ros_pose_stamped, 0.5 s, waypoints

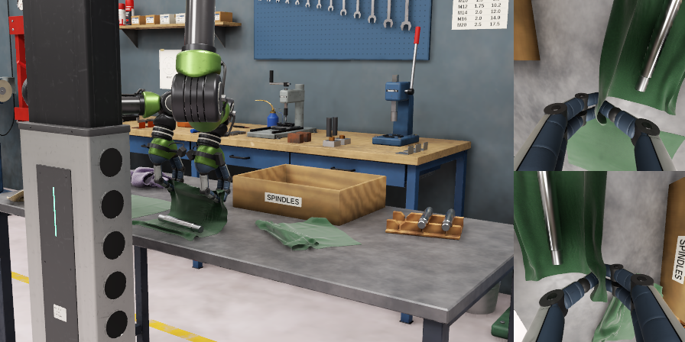R 262 -102 92, 31 -1 -95, 95 -5 31, 0, tips 0 -7 143, 12 5 145, -12 6 145. L 287 93 94, 31 -2 -95, -95 5 -31, 0, tips 0 6 143, 12 -5 145, -12 -6 145. Base. Camera -1028 -1197 458, 79 59 -17, 60 -80 0
right_pose: {position: {x: 0.2615, y: -0.1019, z: 0.0917}, orientation: {x: 0.717, y: 0.680, z: 0.108, w: 0.111}}
right_gripper: {position: 0.0000}
right_thumb: {thumb_x: 0.0000, thumb_y: -0.0065, thumb_z: 0.1432}
right_index: {index_x: 0.0115, index_y: 0.0046, index_z: 0.1452}
right_middle: {middle_x: -0.0115, middle_y: 0.0056, middle_z: 0.1453}
left_pose: {position: {x: 0.2869, y: 0.0926, z: 0.0938}, orientation: {x: -0.679, y: 0.717, z: -0.113, w: 0.108}}
left_gripper: {position: 0.0000}
left_thumb: {thumb_x: 0.0000, thumb_y: 0.0062, thumb_z: 0.1427}
left_index: {index_x: 0.0115, index_y: -0.0049, index_z: 0.1446}
left_middle: {middle_x: -0.0115, middle_y: -0.0057, middle_z: 0.1449}
base: {forward: 0.0000, left: 0.0000, turn_left: 0.000}

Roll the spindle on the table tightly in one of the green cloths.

right_pose: {position: {x: 0.3055, y: -0.1032, z: 0.0345}, orientation: {x: 0.728, y: 0.684, z: 0.031, w: 0.034}}
right_thumb: {thumb_x: 0.0000, thumb_y: 0.0074, thumb_z: 0.1362}
right_index: {index_x: 0.0115, index_y: -0.0055, index_z: 0.1400}
right_middle: {middle_x: -0.0115, middle_y: -0.0049, middle_z: 0.1402}
left_pose: {position: {x: 0.3323, y: 0.0911, z: 0.0354}, orientation: {x: -0.683, y: 0.729, z: -0.035, w: 0.035}}
left_thumb: {thumb_x: 0.0000, thumb_y: -0.0059, thumb_z: 0.1366}
left_index: {index_x: 0.0115, index_y: 0.0043, index_z: 0.1405}
left_middle: {middle_x: -0.0115, middle_y: 0.0053, middle_z: 0.1399}
